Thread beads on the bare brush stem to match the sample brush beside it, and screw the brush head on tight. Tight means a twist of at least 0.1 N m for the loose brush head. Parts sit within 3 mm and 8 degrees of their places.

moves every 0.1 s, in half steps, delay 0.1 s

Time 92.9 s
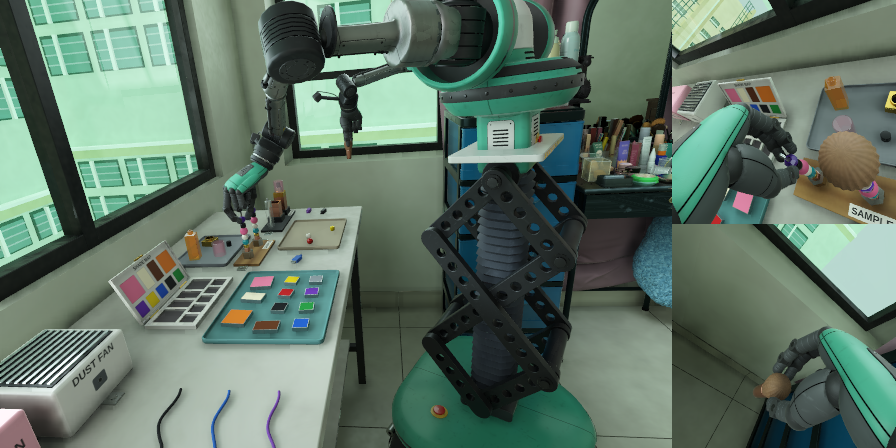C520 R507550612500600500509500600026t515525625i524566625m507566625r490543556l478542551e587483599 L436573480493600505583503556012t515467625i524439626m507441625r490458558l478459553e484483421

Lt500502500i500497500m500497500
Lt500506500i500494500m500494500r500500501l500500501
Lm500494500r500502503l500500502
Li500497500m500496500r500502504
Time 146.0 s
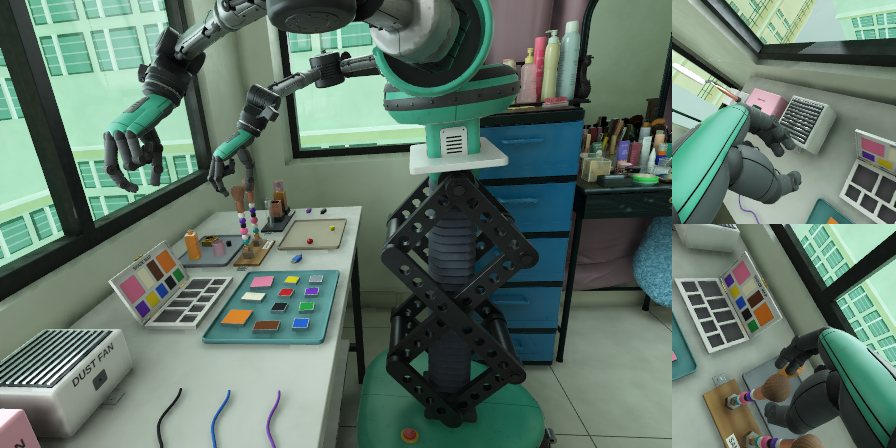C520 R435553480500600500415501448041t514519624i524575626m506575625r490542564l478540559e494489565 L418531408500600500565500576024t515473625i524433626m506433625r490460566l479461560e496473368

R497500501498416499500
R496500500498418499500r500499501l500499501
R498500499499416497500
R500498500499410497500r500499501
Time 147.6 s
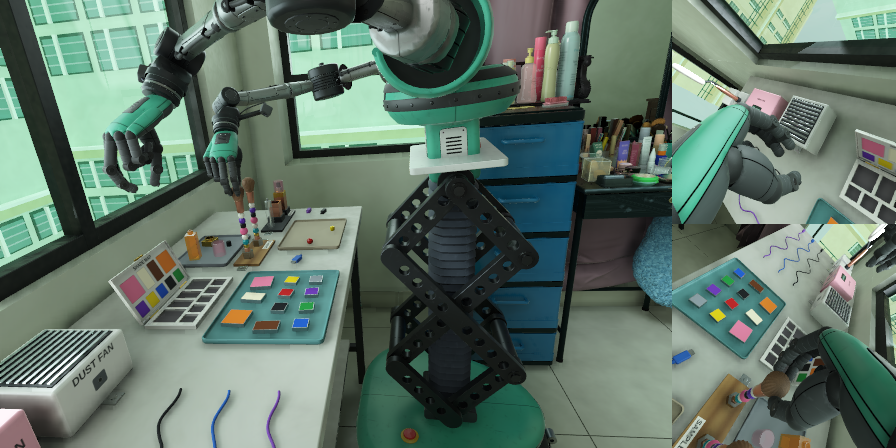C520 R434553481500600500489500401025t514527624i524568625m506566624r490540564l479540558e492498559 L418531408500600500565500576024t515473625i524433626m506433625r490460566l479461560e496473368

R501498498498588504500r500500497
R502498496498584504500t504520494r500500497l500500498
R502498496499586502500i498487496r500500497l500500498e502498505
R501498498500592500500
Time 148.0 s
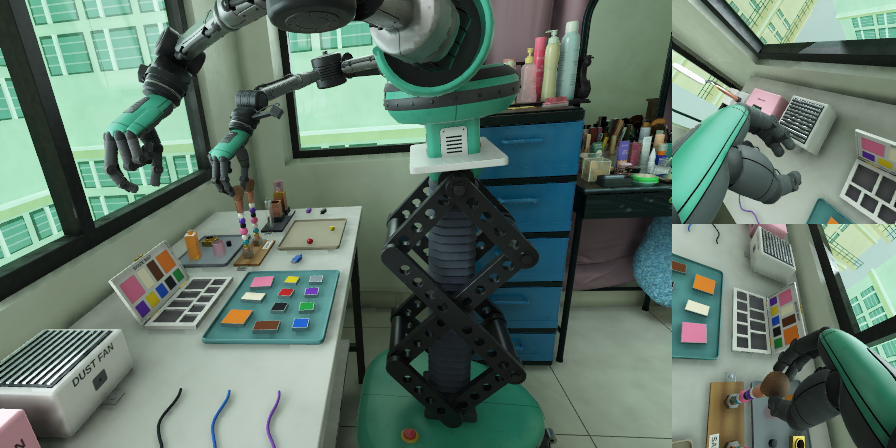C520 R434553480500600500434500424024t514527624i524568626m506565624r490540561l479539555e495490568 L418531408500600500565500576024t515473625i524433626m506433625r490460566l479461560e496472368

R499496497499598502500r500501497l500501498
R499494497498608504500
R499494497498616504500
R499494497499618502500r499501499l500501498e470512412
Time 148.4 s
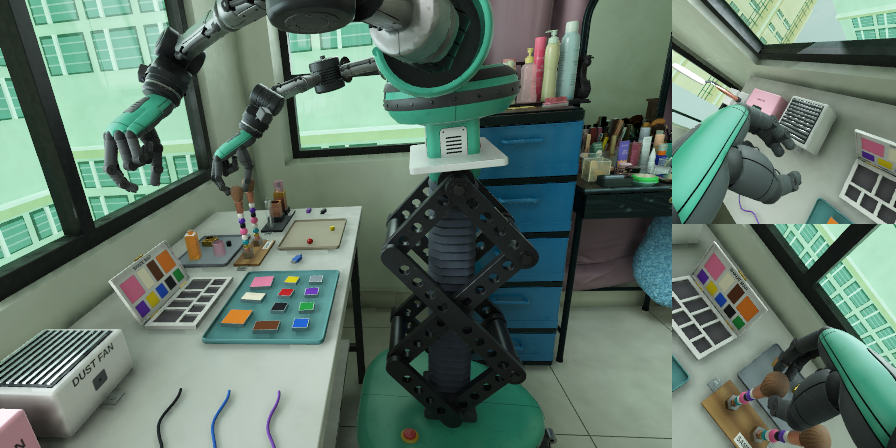C520 R435553480500600499401500485024t514527624i524567625m506565624r491541558l479540553e494493563 L418531408500600500565500576024t515473625i524433626m506433625r490460566l479461560e496473368

R500494496502618501500
R500492496502620501500
R502492496502620501500t504519495r500501499e489520383
R504496500501620498500e495508384
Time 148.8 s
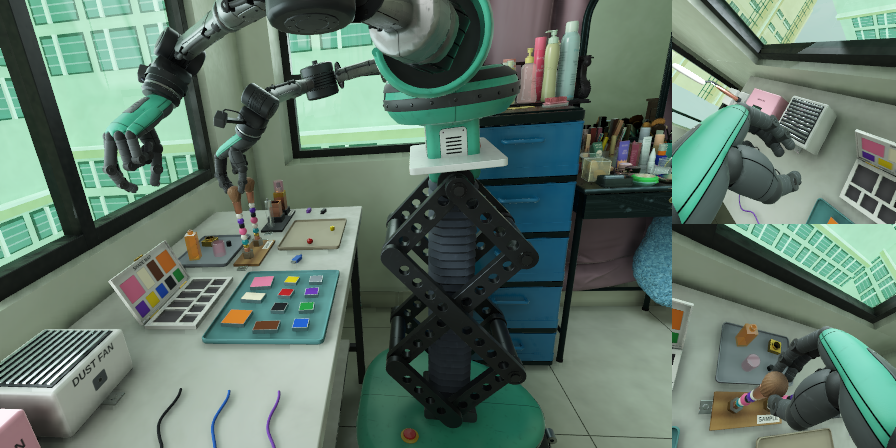C520 R434553480499600499422500562023t515528624i524567625m506564624r490541557l478541551e489497545 L418531408500600500565500576024t515473625i524433626m506433625r490460566l479461560e496473368

R504496500501608498500t504517495i499489497m499495498r500502499l500501500e501494394
R505498498503568499500t504516495
Rt503514496i499490497m500496498
R504498502t503511497i498492498m500499499
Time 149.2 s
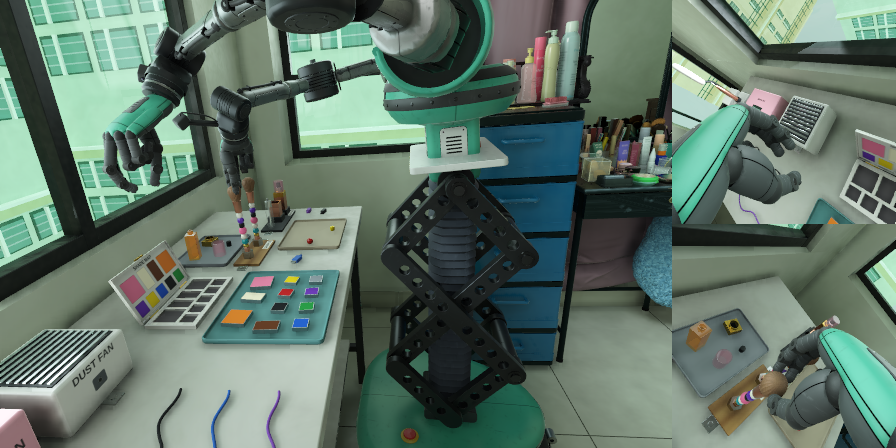C520 R434553479500600500471500596022t515528624i524567625m505564624r490543556l478542551e488498525 L418531408500600500565500576024t515473625i524433626m506433625r490460566l479461560e496472368

R503498504498500499500t502508498i498493498m501500500
hold
Rt502509498i499492498m500499500
hold
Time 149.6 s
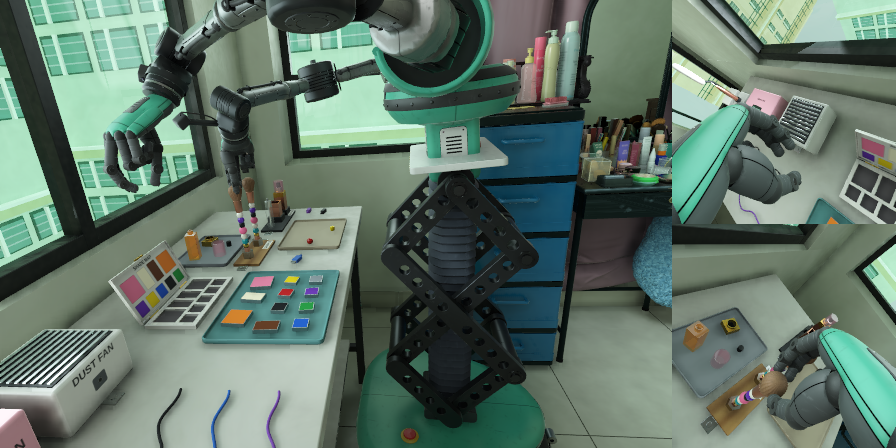C520 R435553480500600499472501596023t516528624i524568625m506565624r490543556l478542551e488498525 L418531408500600500565500576024t515473625i524433626m506433625r490460566l479461560e496473368

Rt502512497i499490498m500497499
R501498498500498500500t501506499i499495499m500499500
R499498497500496500500t500499500i499500500m500501500
R499498497500494500500i500501500m500502500
R500498500500492500500t500498500i500502500m500503500
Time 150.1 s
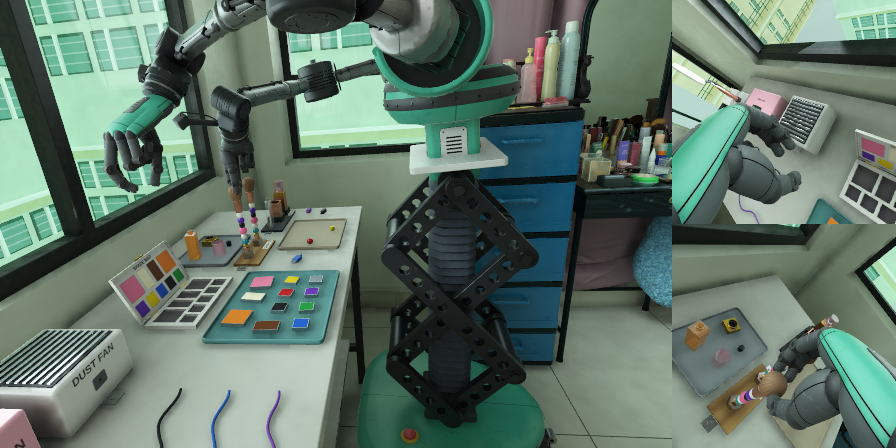C520 R435553480500600499470501595024t515527624i524568626m506564624r490543556l478542551e488498525 L418531408500600500565500576024t515473625i524433626m506433625r490460566l479461560e496473368

R500500500500466500500t500498500i500503500m500503500
R499500502500424500500t500495500i500505500m500505501r500499502l500499501
R498500504500394500500t500494500i500505500m500507501r500498503l501498503e496474602
R500500504501384498500t500495500r500498507l501498506
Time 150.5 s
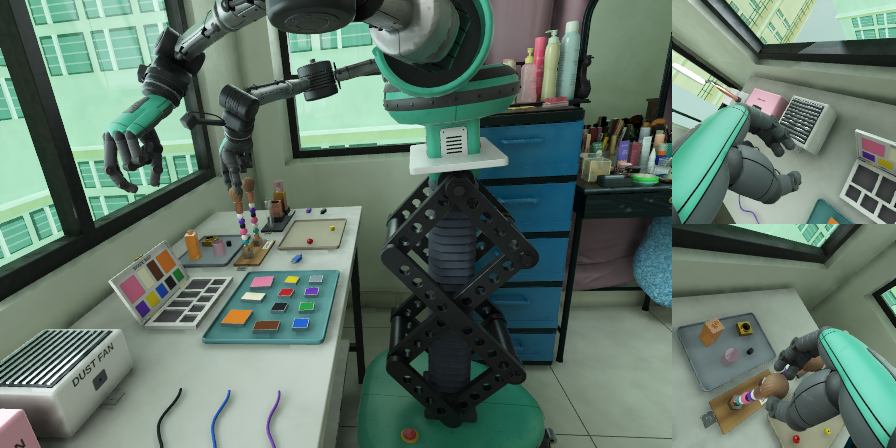C520 R434553479500600500447500584031t515524624i524571626m506568624r490543556l478542551e488497532 L418531408500600500565500576024t515473625i524433626m506433625r490460566l479461560e496473368

R501502503501384498500m500504500r500500504l500499503
R502502501501384498500t500498500r500500502e520480603
R499500502499384497500r500500502l500500502
R499502502499382497500
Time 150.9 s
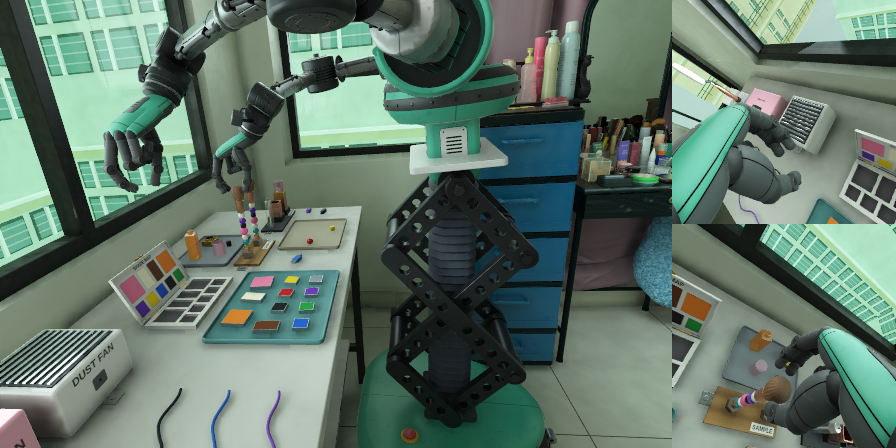C520 R434553480500600500402500519040t515519624i524575626m506574625r490542562l478540555e490492553 L418531408500600500565500576024t515473625i524433626m506433625r490460566l479461560e496473368

R498502504499390497500e525488563
R500502504499402497500r500500502l501500502e516478538
R499500502499410497500
R497500501498414499500
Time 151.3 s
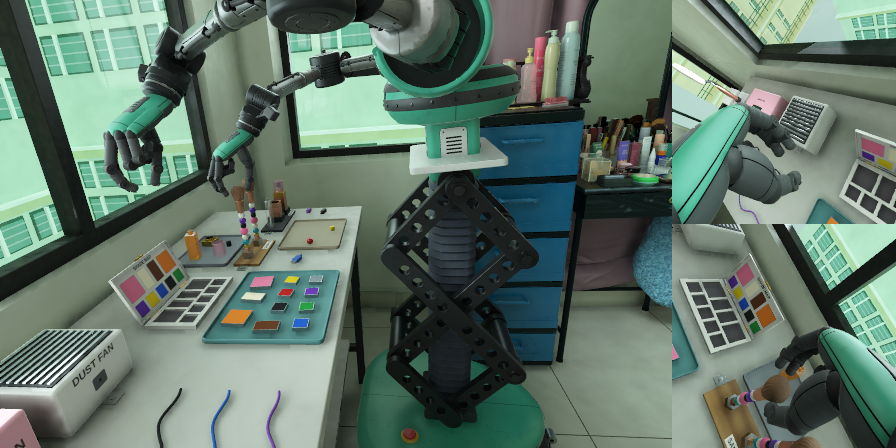C520 R435553480501600501416501445041t515519624i524575626m506575625r490541564l478540558e494489566 L418531408500600500565500576024t515473625i524433626m506433625r490460566l479461560e496473368

R497500501496418498500r500499501l500499501
R497500501497418496500
R498498499499412497500r500499501e492554464
R499498497498406499500e486560441
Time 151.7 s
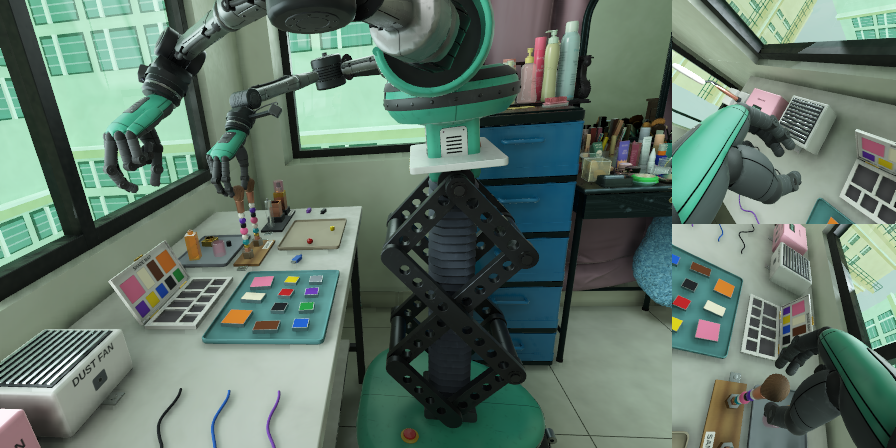C520 R434553480500600500460500408041t515519624i524575626m506575625r490541566l478539560e494492566 L418531408500600500565500576024t515473625i524433626m506433625r490460566l479461560e496472368

R500500500498398499500
R500500500499390497500i500498500
R500498500501414498500t500506501i500494500m500495501
R501498498500458500500t500510501m500491501
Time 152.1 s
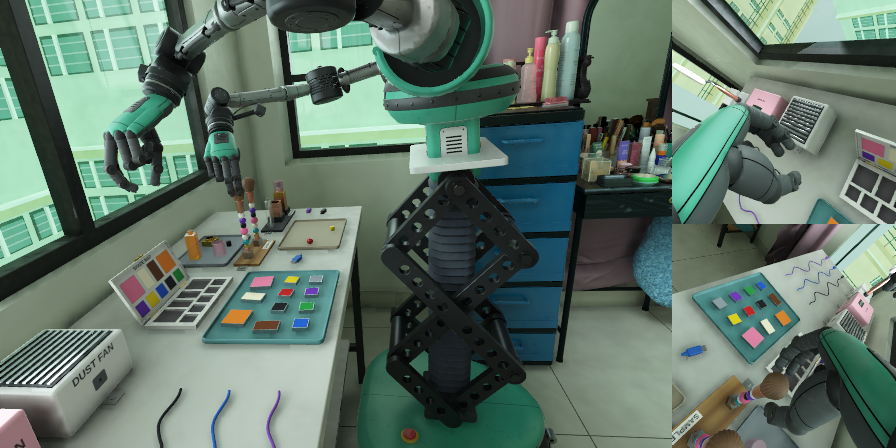C520 R434553480500600499529499404041t515519624i524574626m506575625r490540566l478539560e490500550 L418531408500600500565500576024t515473625i524433626m506433625r490460566l479461560e496472368

R499500502502494501500t500505500i500494500m500496500
R501498503502506501500t500505500i500495500m500495500
R501500503502532501500t500507498i499495499m500498499r500500499
R500500500501568503500t501515496i499493498m500494498r500500497l501500497e519504585
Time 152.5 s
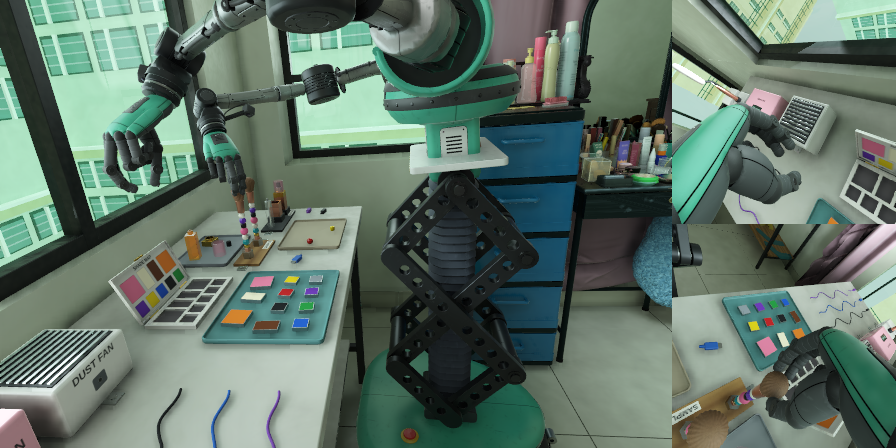C520 R434553480500600499544499410029t515525625i524568626m506568625r490540566l478539560e489500543 L418531408500600500565500576024t515473625i524433626m506433625r490460566l479461560e496472368

R500502500501596503500t502517495i498492497m500494497
R502500501501604503500t503515496r500500497
R502500501498600504500t503515496i498490498r500500497l501501497e523474573
R501500498498594504500t503518494i499489497m500494497
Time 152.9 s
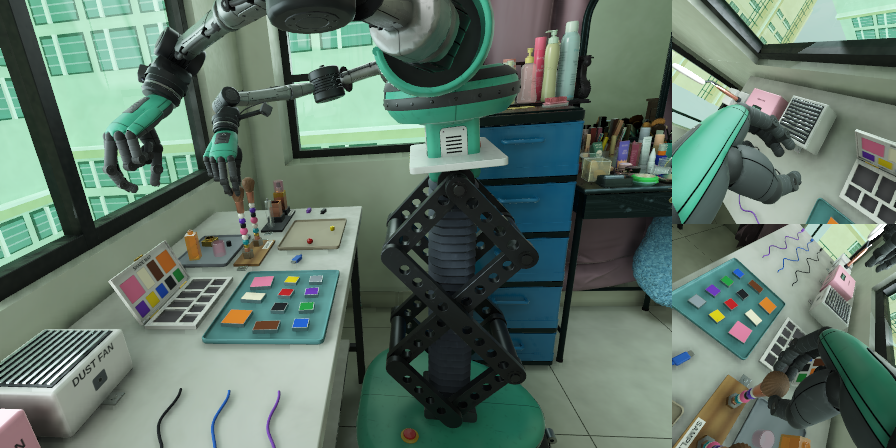C520 R434553480500600501488501401024t514528624i524568625m506566624r490540563l479539557e493500560 L418531408500600500565500576024t515473625i524433626m506433625r490460566l479461560e496472368

R501498498497580501500t503519494m500493498r500500497
R499498497497548501500r500500497l500500498e505492512
Ri498489497m500494498l500500498
Rt503514496i498491497m500496498r500501497l500500498
